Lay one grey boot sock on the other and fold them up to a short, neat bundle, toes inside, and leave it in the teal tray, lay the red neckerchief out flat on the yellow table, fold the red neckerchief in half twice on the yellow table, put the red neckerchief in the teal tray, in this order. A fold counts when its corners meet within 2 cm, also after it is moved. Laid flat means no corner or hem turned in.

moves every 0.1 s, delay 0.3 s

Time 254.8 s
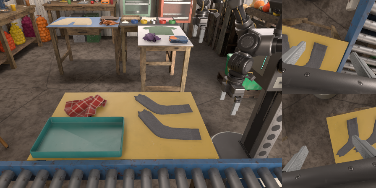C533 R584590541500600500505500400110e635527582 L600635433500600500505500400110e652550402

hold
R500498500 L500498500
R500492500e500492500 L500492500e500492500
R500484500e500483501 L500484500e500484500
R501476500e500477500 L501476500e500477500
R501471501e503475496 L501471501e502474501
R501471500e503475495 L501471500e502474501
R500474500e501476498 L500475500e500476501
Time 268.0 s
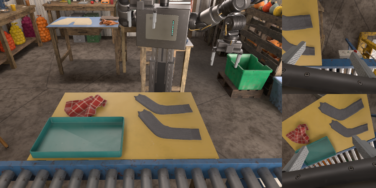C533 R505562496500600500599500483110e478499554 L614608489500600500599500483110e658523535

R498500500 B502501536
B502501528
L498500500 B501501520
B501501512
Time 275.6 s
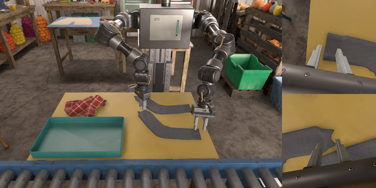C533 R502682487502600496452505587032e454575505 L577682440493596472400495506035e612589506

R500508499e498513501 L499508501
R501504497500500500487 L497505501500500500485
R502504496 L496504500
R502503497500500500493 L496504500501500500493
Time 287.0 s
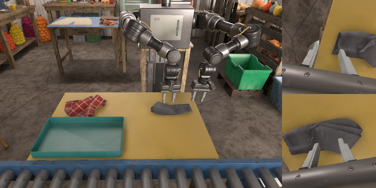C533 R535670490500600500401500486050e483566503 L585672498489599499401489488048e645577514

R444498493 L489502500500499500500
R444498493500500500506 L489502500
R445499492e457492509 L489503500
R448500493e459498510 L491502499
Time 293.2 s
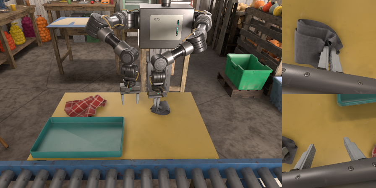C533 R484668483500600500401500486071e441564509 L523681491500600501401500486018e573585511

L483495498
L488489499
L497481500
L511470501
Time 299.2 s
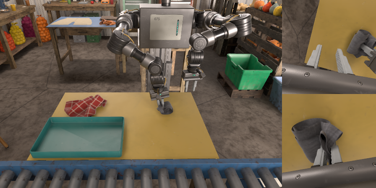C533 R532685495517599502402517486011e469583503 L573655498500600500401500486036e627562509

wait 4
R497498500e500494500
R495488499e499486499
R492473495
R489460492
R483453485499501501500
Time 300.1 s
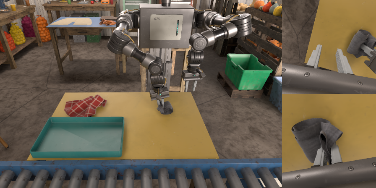C533 R531684495516599502402516486011e469581503 L573655498500600500401500486036e627562509

R476453481497501503500
R468458474495502505500
R464463470494502506500
R459470465493502507500
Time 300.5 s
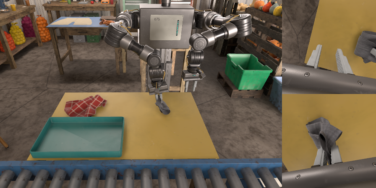C533 R526669491515599501402515486010e463568504 L573655498500600500401500486036e627562509

R456476463493502507500e486477507
R455483461493502507500e489483506
R455488459493502506500e490488505
R455491457494502506500
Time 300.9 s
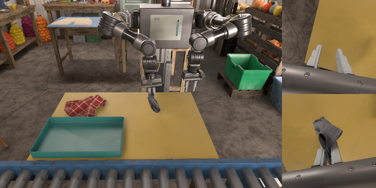C533 R512655479507599492401506488010e456557506 L573655498500600500401500486036e627562509

R456492457494502506500
R454493458494502506500
R452495461493502506500
R448497467493502506500
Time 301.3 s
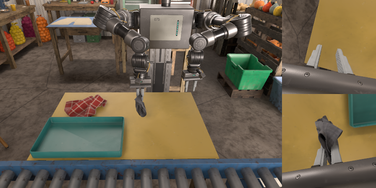C533 R494650463498599484401497490010e452554508 L573655498500600500401500486036e628562509

R445498474494502506500e480509504
R441500480494502506500e474511506
R441502483494502506500e470516508
R440504485494502506500e469519509
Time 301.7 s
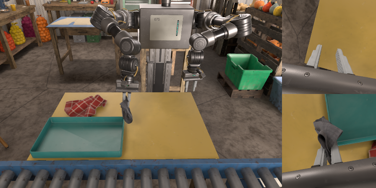C533 R475648448491597476401488493010e447555509 L573655498500600500401500486036e628562509

R440506487494502505500e470517510
R441507489495501505500e474514510
R441509491496501504500e474515512
R442511493e477518510
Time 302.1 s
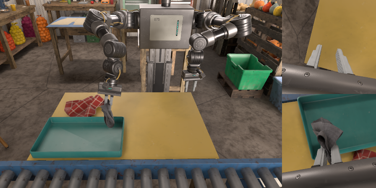C533 R452649442483594470402481496010e435561512 L573655498500600500401500486036e628562509

R443516495498501501500
R448524497
R452533499
R456538500500500501500
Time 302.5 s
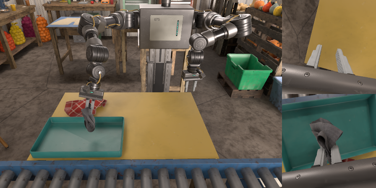C533 R429653438479592466403477498010e426568516 L573655498500600500401500486036e628562509

R460538500
R468532500
R474525500
R478521500
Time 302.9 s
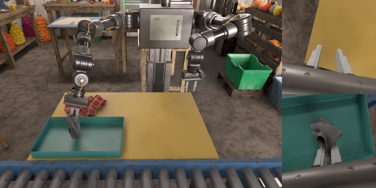C533 R410666438478592466403476498010e424579518 L573655498500600500401500486036e628562509

R480520500
R483519500
R486515499499500500515
R490508500
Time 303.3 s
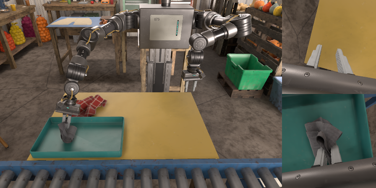C533 R400676438478591466403476498010e427588517 L573655498500600500401500486036e627562509

R493502500500500500523
R493498500
R491497500500500500506
R488494500
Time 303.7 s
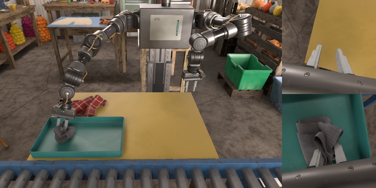C533 R394681437479591465403476498032e429593516 L573655498500600500401500486036e627562509

R487490500
R491483501501500500500
R498477504502500499500
R502467512504500498500
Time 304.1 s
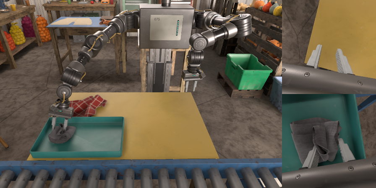C533 R391679437479591465403477498045e429593516 L573655498500600501401500486036e627562509

R502458522506499496500
R500458537508498495500
R498465549509497494500
R496473558509497494500e455471541
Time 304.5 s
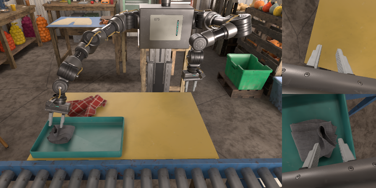C533 R389669440480593468402478497045e422581519 L573655498500600501401500486036e627562509

R495480561509498494500
R495487563510498494500
R494494563510498494500
R492501563510498494500
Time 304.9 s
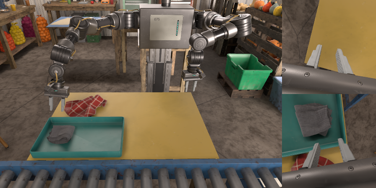C533 R388656459488597478401486492045e405568534 L573655498500600501401500486036e627562509

R490508563510498494494
R488515561509498494500
R488519555508498495494
R490518542506498496500
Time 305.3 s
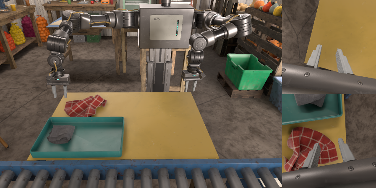C533 R386654482495599489401494488045e394567549 L573655498500600501401500486036e627562509

R493514528505499497500
R497507514
hold
hold
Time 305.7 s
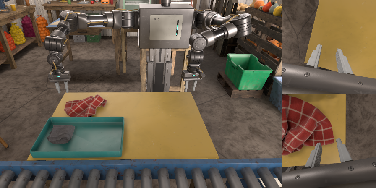C533 R381661502502600499401502485037e389570559 L572655498500600500401500486036e627562509

R500500500
hold
R500503500
R501509498500502500500
R501521497500504500500
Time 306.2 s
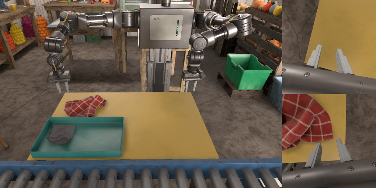C533 R381662504503600500401503485037e388571560 L573655498500600500401500486036e627562509

R501534495500506500500
R500542496500506500500
R500541496500505501500
R500534499
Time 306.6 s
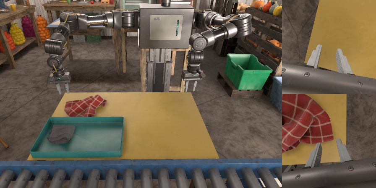C533 R381667503503600500401503489037e390574557 L573655498500600500401500486036e627562509

R501523499
R501516501499500500500
R501513500
R500510500500500500494
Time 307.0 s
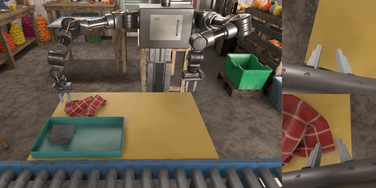C533 R381682502502600501400502494037e392580552 L572655498500600500401500486036e627562509

R502505500500500500500
R503501500500500500488
R504501500
R504501500500500500493
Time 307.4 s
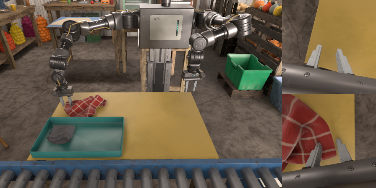C533 R381687502502600501400502494035e393582551 L573655498500600500401500486036e627562509

R504502500
R503502501500500500494
R504502501
R504502501500500500497
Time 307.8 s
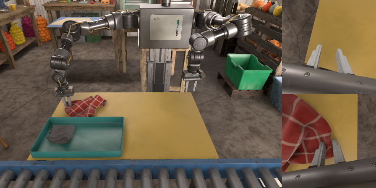C533 R383687502502600500400502494018e393582551 L573655498500600500401500486036e627562509

R504502500
R504502500500500500495
R504502500
R504502501
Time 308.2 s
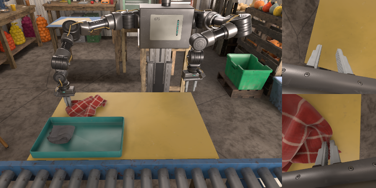C533 R384687502502600500400502494007e392582552 L573655498500600500401500486036e627562509

hold
hold
R500502500
hold
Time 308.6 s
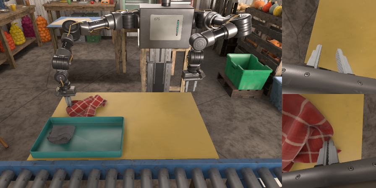C533 R386687502502600500400502494002e392582552 L573655498500600500401500486036e627562509

R500501500
R502494500 L500500499499501501500
R504484499 L501499497497503502500
R508466498 L503499496495505504500
R513451499 L504498494494507506500
R519443499500498500500 L506498493492509508500
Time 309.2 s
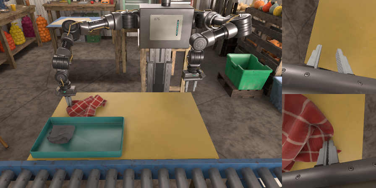C533 R386685502502600500400502494002e392581553 L573655498499600499401499487036e629562509

R523443498500496500500 L506497491491511510500
R527445498501491500500 L506497491490512510500
R530447498501487500500e502473500 L505497490490512510500
R533449498501483500500e505469496 L505497490490512510500
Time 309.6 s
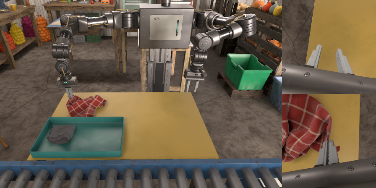C533 R393665501502600499400502492002e389573558 L574654495488599490401488499036e638563512

R536449499500480500500e507466495 L505497490490512511500
R538451499500477500500e509466493 L506496491490511511500
R540453499500475500500e512464491 L506497492490511511500
R542455498501474500500e516461488 L505496492490512510500
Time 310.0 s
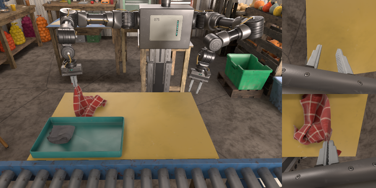C533 R405645500502600500404502471002e390562558 L576653491473594480405476518036e652567518

R543456497501474500500e520457488 L505496491490512510500
R544458497500475500500e523457488 L505496491490512510500
R546460496500476500500e524462488 L505496492490512511500
R548462495500478500500e528462486 L505495493489512511500
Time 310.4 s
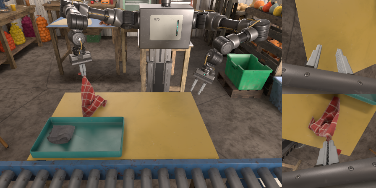C533 R421627500501600500419501441002e396547554 L578651488457586474413467536036e664572526

R549464493500479500500e532462485 L506495492489511511500
R549466491500479500500e534464485 L506495492490511510500
R550468490500479499500 L505496492490512510500
R551469488500479499500 L505496493490512510500
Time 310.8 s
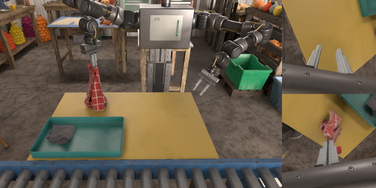C533 R439611498501600500441501419002e407531549 L580649485441575471425462554036e674579534

R552471488500480500500 L505495493490512511500
R553472487500480500500 L506494493490512511500
R553474487500481500500 L507495493490511510500
R554475486500481500500e547479486 L506495494490511510500
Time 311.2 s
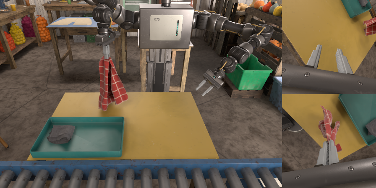C533 R459599494501600501466501406002e421520542 L582648482426562472441461570036e678583540

R554477486500482500500e549481487 L506495494489512510500
R555478486499482500500e551483489 L506495494489512511500
R555480487499483499500e551487490 L507495494490512511500
R552483488500485499500 L506495494490512510500
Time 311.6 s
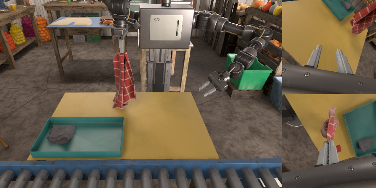C533 R480589488500600501491501400002e440512536 L585646479415548477458465584036e680587543

R547485490500487500500 L506495494490511510500
R542488492500488500500 L505495494490511510500
R539489493499489500500 L506495495491512510500
R539490494500491500500 L507495495490512510500
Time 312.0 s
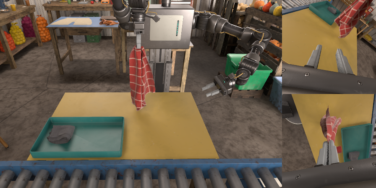C533 R501582484500600501512501401002e459508532 L587644477406532486477473593036e678591542

R538491494500491500500 L507495495490512510500
R539492494500492500500 L507495495490511510500
R539492493499492499500 L507495495491511510500
R539493494499492499500 L506496496491510509500
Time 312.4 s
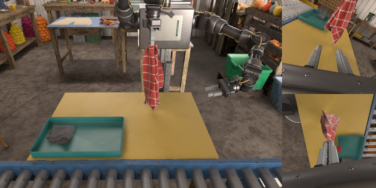C533 R516578481500600501525501403002e476507532 L590642475402518498495484599036e674596538

R538494494500492500500 L506497497493509508504
R532495495500494500500 L504497498495507506500
R526496496500495500500 L503498499496505504500
R514498498
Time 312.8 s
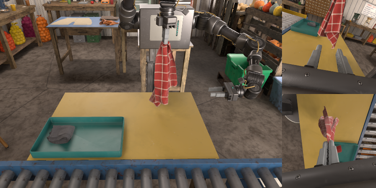C533 R531576479500600500535500406002e493508533 L593640473401507510510496599036e668601533

R504499500
hold
hold
hold
